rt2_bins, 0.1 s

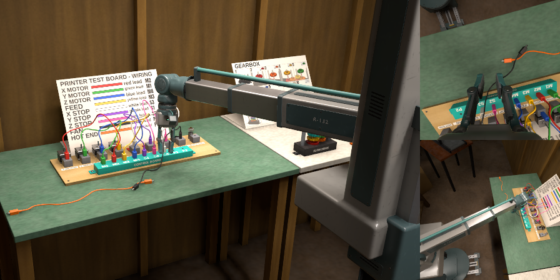R 737 316 917, -15 10 -98, 21 98 7, 24. Base. Camera -798 1046 1691, 79 -47 -40, -49 -87 4

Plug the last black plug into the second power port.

0 125 143 122 132 141 108 191 128 128 128
